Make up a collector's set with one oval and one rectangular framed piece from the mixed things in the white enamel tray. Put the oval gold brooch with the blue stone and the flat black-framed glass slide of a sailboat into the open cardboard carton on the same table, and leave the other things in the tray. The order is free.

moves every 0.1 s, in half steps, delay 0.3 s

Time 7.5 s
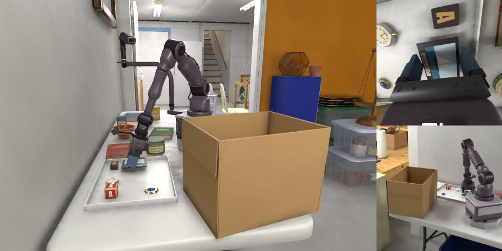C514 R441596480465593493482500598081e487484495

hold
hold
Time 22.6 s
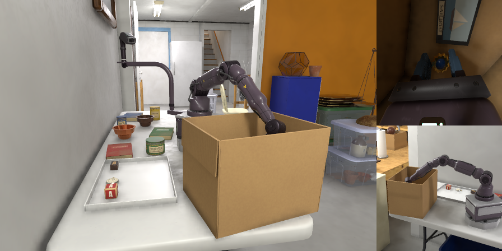C514 R559595416480595477424499565040e541506482

R502514500
hold
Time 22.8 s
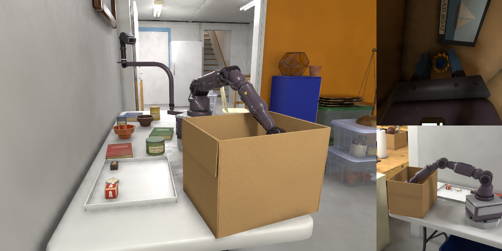C514 R560600416481595478424500565040e541510481

R500500500
hold
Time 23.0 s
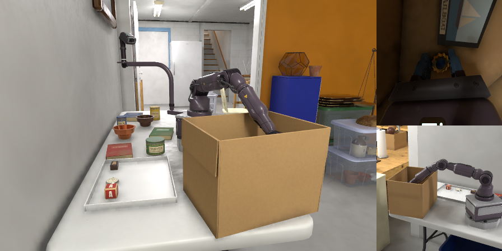C514 R560603415481596478424500565040e541512481

R500500500500500500528
hold
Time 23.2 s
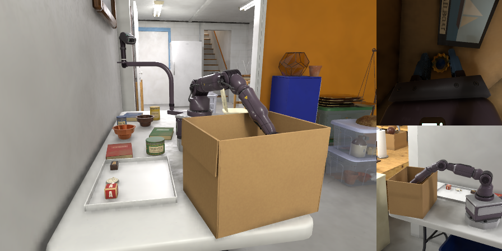C514 R560603415481596478424500565040e542513481

hold
hold
R498496500
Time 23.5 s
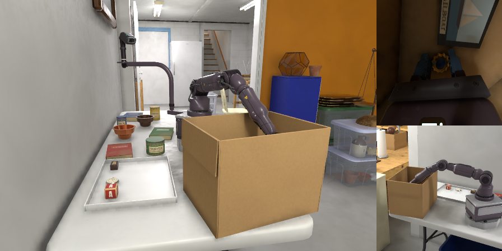C514 R560603415481596478424500565048e542513481

R498476502
R498452502498500500500
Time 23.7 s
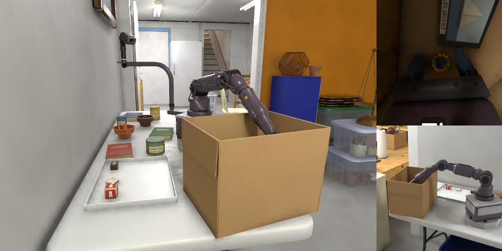C514 R560603415481596477424500565068e542513481

R493428505494498497500
R487412508491498495500
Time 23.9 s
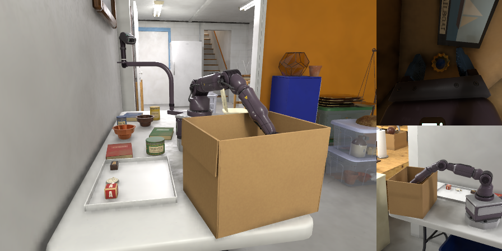C514 R560603415481596477424500565068e542513481

R485402508487498490500
R485398506483496489500
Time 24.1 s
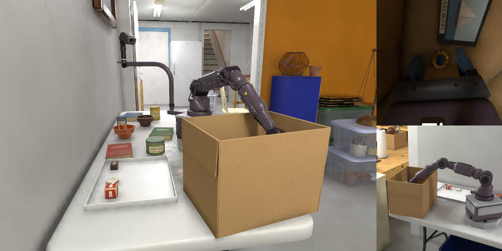C514 R560598416481595477424501565068e541508482

R490398500483496489500
R495398495488498488500
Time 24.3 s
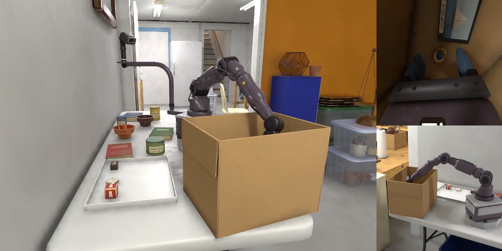C514 R559591416483595474423503564068e539498484

R499396492489498490500
R501396494489498490500
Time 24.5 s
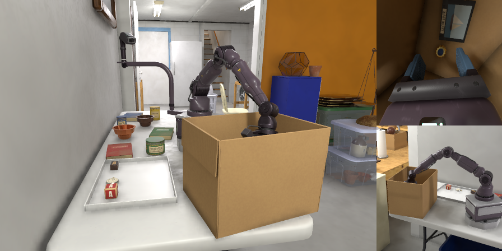C514 R557580417487594469423510563068e536488489

R500398498493498493500
R500398498495498495500
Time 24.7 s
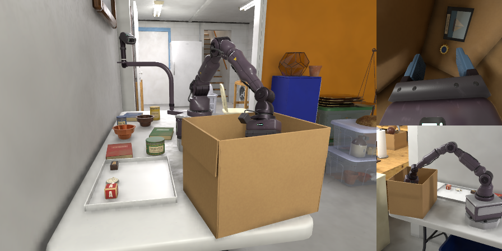C514 R556565417492592462423519561068e532481493

R502402498495500495500
R502410500495500495500
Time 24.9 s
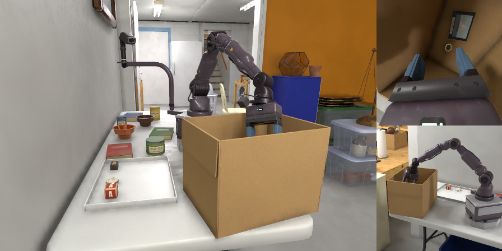C514 R556556416495591458423523559068e529475497

R500428500
R500450500498500500500
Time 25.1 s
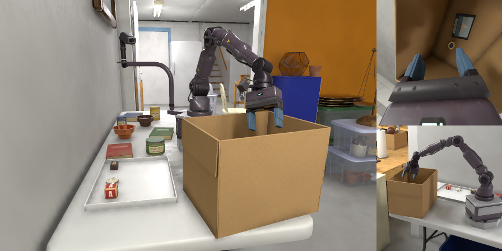C514 R556542416498589455423527558068e527471501

R500474498
hold
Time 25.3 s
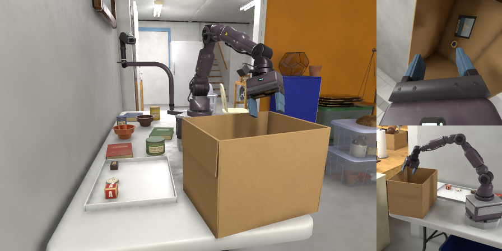C514 R556534416499589454424529557068e525468504

R500500500
hold
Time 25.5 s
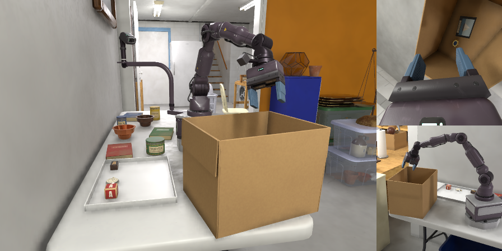C514 R556527416500588453424530557068e525467506

hold
hold
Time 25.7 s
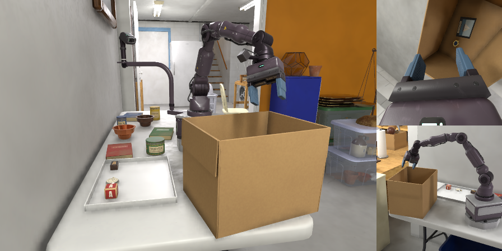C514 R556525416500588453424530557068e525467506

hold
hold
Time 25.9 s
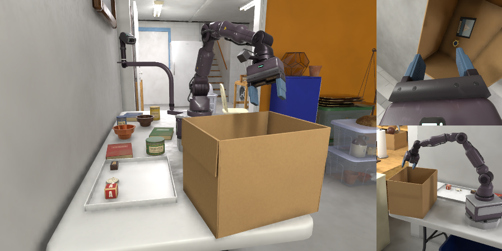C514 R556525416500588453424530557068e525467506

hold
hold
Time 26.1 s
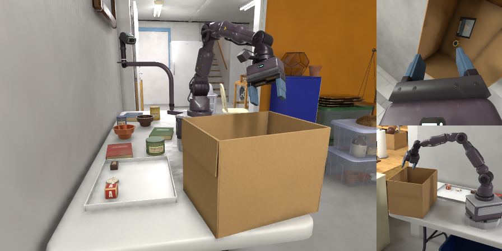C514 R556525416500588453424530557068e525467506

hold
hold
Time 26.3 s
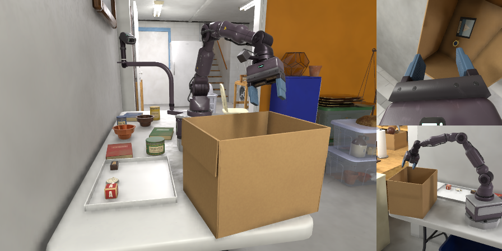C514 R556525416500588453424530557068e525467506

done
